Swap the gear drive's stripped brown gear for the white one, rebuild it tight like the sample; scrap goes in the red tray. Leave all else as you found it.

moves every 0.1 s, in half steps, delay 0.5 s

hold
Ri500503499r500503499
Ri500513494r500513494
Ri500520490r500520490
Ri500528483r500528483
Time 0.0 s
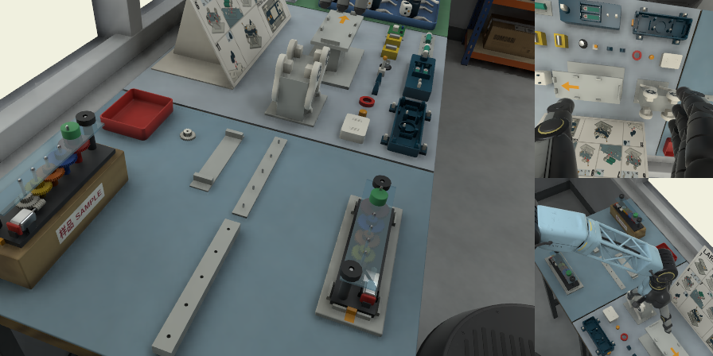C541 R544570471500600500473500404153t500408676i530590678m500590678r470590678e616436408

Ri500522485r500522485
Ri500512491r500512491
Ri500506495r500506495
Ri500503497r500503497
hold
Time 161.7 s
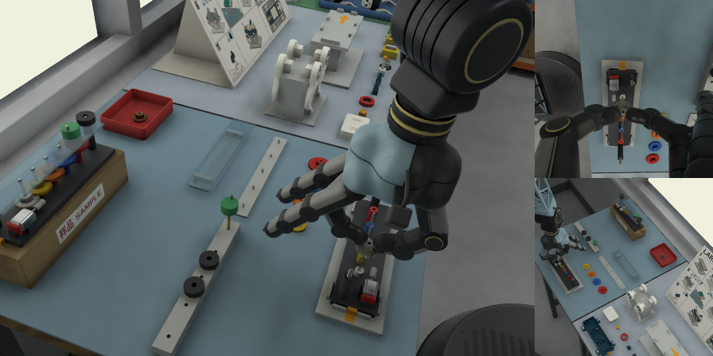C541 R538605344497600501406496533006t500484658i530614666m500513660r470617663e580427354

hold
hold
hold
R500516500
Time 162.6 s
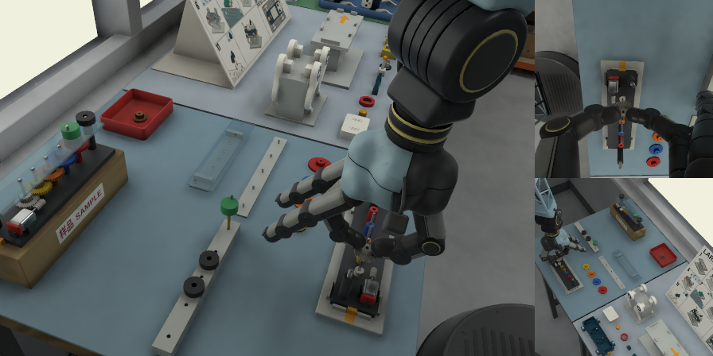C541 R538607344496600501406496533006t500484658i530614666m500513660r470617663e580429354

Rr500501500
Rt500498500m500502500r500501500
Rt500496500i500504497m500504500r500503498
Rt500497500i500507494r500505496
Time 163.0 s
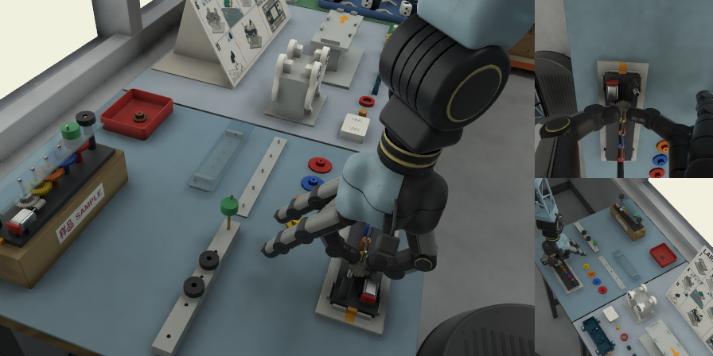C541 R538615343497600501406497533006t500484658i530613666m500513660r470616664e575435352

Ri500508493r500505495
Rr500504496
Ri500504496r500504496
Rr500503497
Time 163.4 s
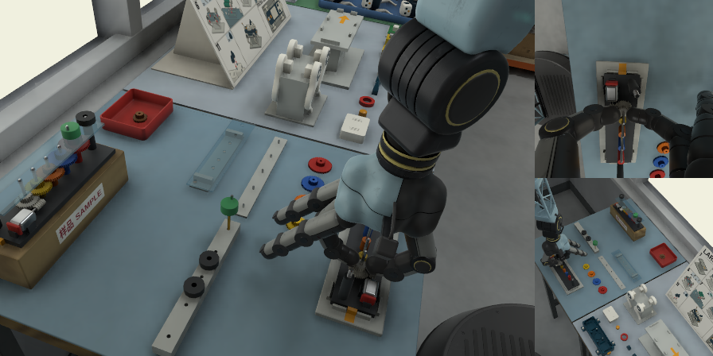C541 R538616343497600501406496533009t500482658i530615665m500514660r470618663e574436351

Rr500503497
hold
Rr500503497
Rr500503497
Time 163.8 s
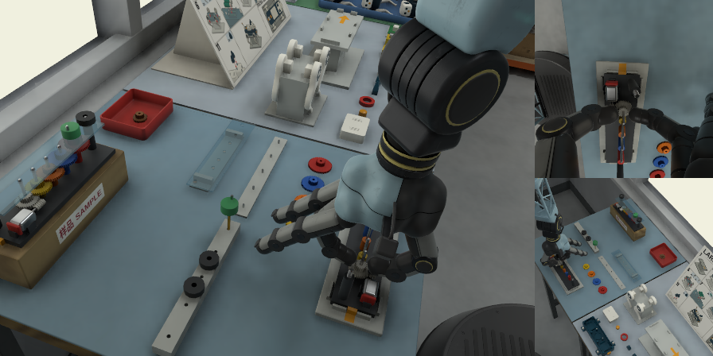C541 R538616343497600501406496533014t500480658i530623659m500517660r470619662e574436351

R500496502
R500478502
R502460500r500506495
R502454500
R496458504
R484472520500500500500r500505496
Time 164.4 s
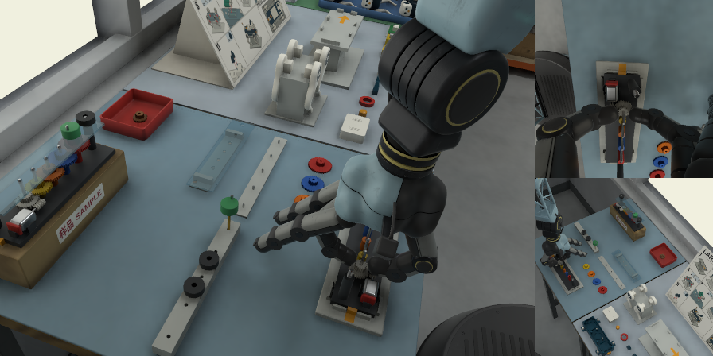C541 R538615343497600501406496533014t500480658i530624657m500517660r470616664e574436351

R472484537r500505496
R458494557r500505496
R445498570r500504496
R444502576
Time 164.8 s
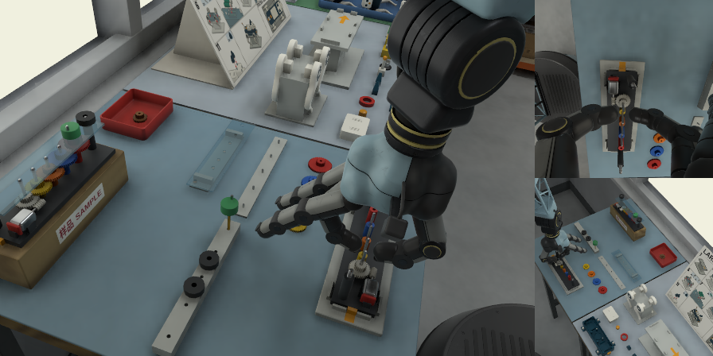C541 R538608344496600501406496533014t500480658i530624657m500517660r470618663e579430353

R447502572r500503497
R458504559
R470508541
R482522522r500504496
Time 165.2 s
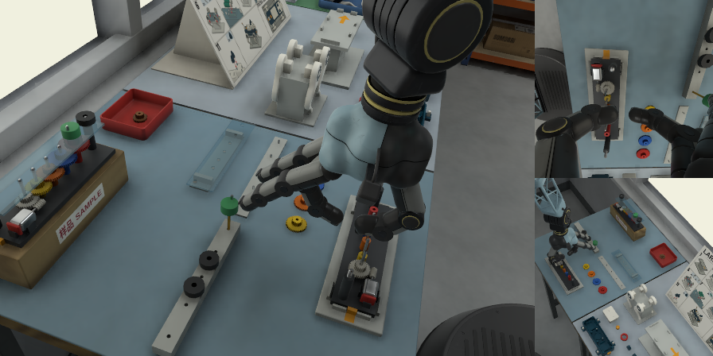C541 R531605353496600501406496533014t500480658i530624657m500517660r470623659e580429360

R493534507
R498542500
R500538500r500503497
R502524502
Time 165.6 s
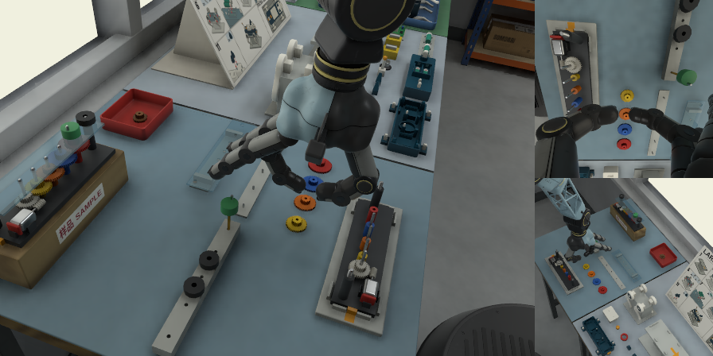C541 R521605366497600501406497533014t500480658i530624657m500517660r470622659e577433372

Rr500503497
hold
hold
R500514498
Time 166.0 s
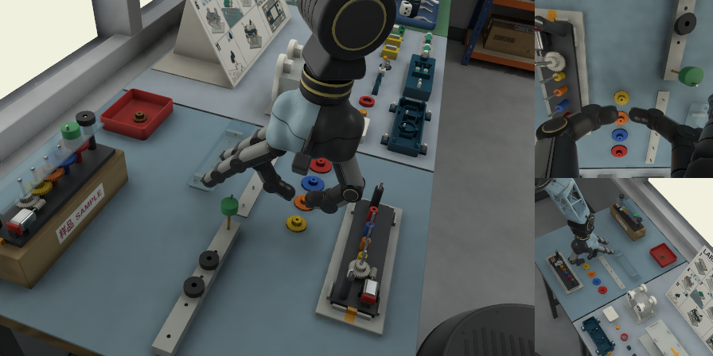C541 R519613368497600501406496533014t500480658i530624657m500517660r470622660e573438374

R502530498r500503497
R502536498
R500530500
R500518502r500503497
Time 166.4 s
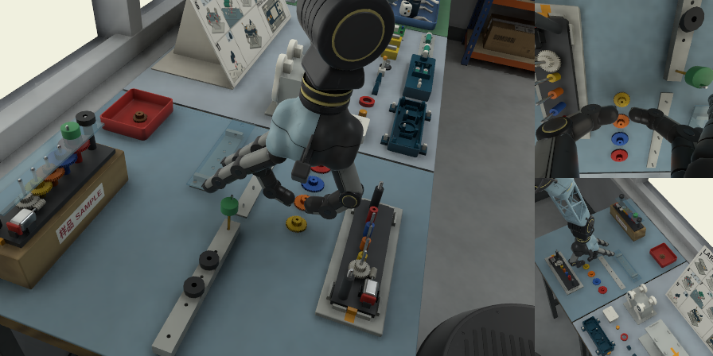C541 R519615368496600501406496533014t500480658i530624657m500517660r470621660e571440373

hold
Rr500503497
Rt500502500m500498500r500506495
Rt500505500m500495500
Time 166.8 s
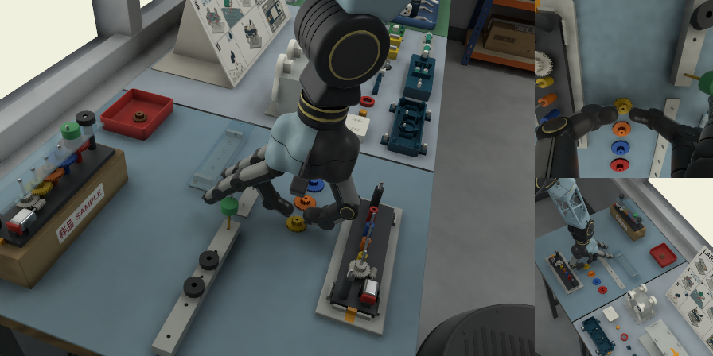C541 R520620368496600501406496533014t500480658i530624657m500517660r470620661e568444373

Rt500505500m500495500
Rt500505500m500495500
Rt500500499m500499499
Rt500500499i500497503m500496498r500499501
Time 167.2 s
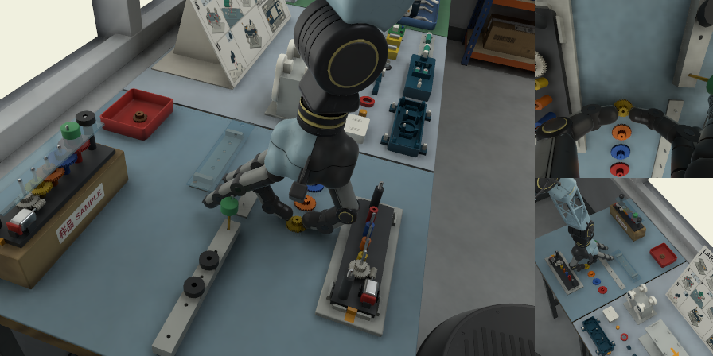C541 R520622368496600501406496533014t500480658i530624657m500517660r470619662e567446372

R500498500i500496504r500496503
R500478500t500502499i500494505r500495504e513484509
R502454498i500492506r500495504e529466511
R508432495i500492506r500493505
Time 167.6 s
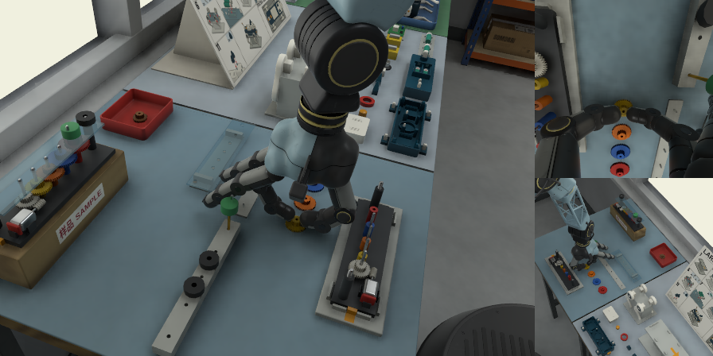C541 R520622368496600501406496533007t500484659i530624657m500514661r470624658e567445372

R514424484i500493505r500493505
R529430471
R542444459r500496503
R551466448
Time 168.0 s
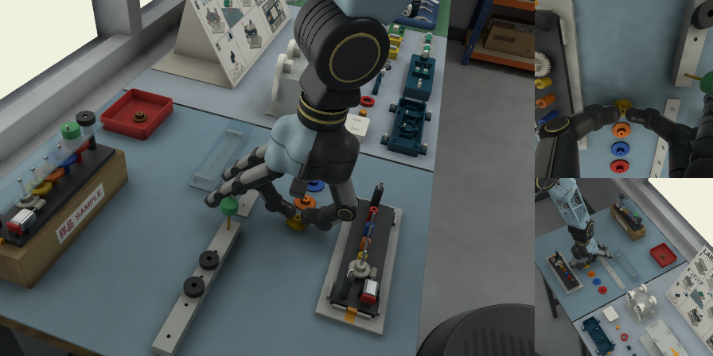C541 R519619368496600501406496533006t500483658i530619661m500512660r470620661e568444373

R555482446
R546498455
R531506471
R517508486
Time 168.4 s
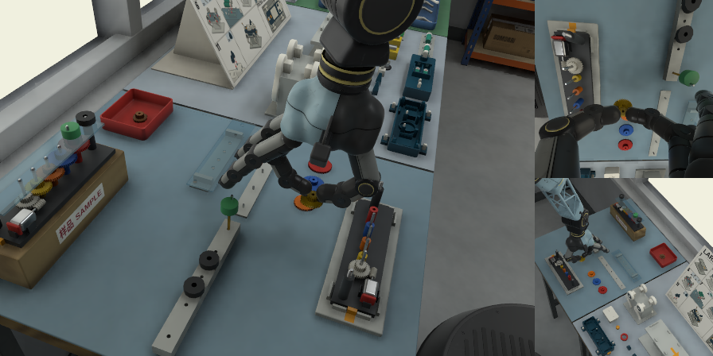C541 R524604364496600501406495533006t500483658i530612667m500512660r470613666e578433372

hold
hold
R500500500
R502500498
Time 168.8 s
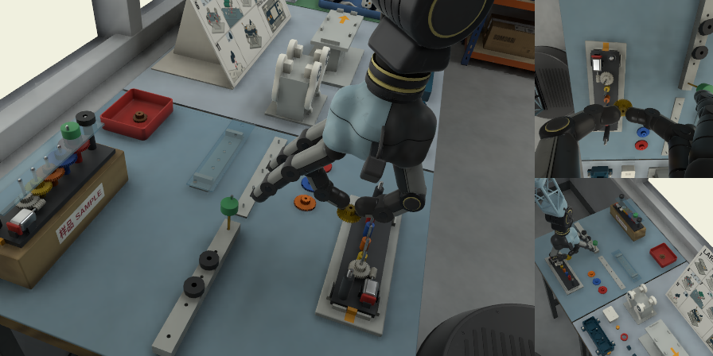C541 R534601354496600501406496533006t500483658i530611667m500512660r470611668e584426363

R515500488
R526504479
R524510481
R513516491
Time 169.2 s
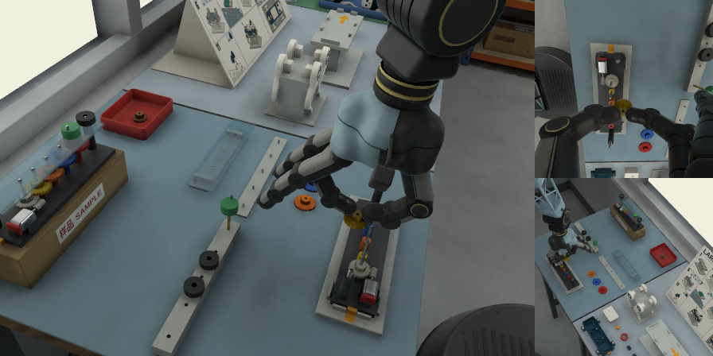C541 R535602353496600501406496533006t500483658i530611667m500512660r470611668e584426362

R506514499
hold
hold
hold
